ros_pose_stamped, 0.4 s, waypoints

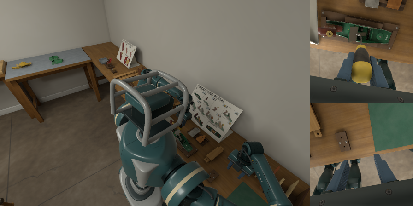R 369 -267 1068, -1 1 -100, 1 -100 -1, 50. L 372 136 1065, -1 1 -100, -4 -100 -1, 29. Base. Camera -167 -328 1826, 43 63 -65, 83 -56 0
right_pose: {position: {x: 0.3695, y: -0.2668, z: 1.0680}, orientation: {x: -1.000, y: -0.007, z: 0.004, w: 0.006}}
right_gripper: {position: 0.0498}
left_pose: {position: {x: 0.3716, y: 0.1364, z: 1.0652}, orientation: {x: -1.000, y: 0.021, z: 0.003, w: 0.003}}
left_gripper: {position: 0.0289}
base: {forward: 0.0000, left: 0.0000, turn_left: 0.000}

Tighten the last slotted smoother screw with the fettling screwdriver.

right_pose: {position: {x: 0.3695, y: -0.2666, z: 1.0681}, orientation: {x: -1.000, y: -0.007, z: 0.003, w: 0.006}}
left_pose: {position: {x: 0.3716, y: 0.1371, z: 1.0636}, orientation: {x: -1.000, y: -0.002, z: 0.002, w: 0.003}}
left_gripper: {position: 0.0013}
base: {forward: -0.0001, left: 0.0000, turn_left: 0.000}
